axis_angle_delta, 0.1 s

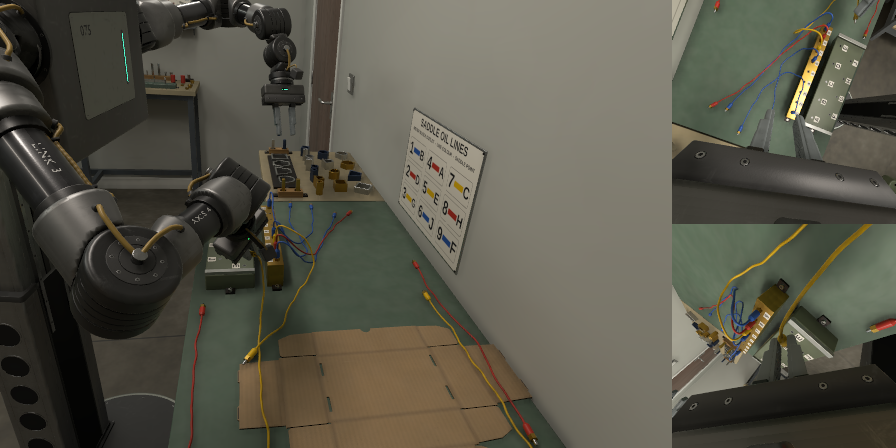R 401 -51 1017, 6 61 -79, -48 -68 -56, 10. L 443 324 1184, 14 -38 -91, -94 -34 0, 27. Base. Camera 528 -860 1496, 6 89 -44, 100 -2 9

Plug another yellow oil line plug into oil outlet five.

right position: -0.8 3.8 1.8; rotation: -0.20 -0.82 0.54 21.5; gripper: 0.0
left position: 0.0 0.0 0.0
base: 0.0 0.0 0.0
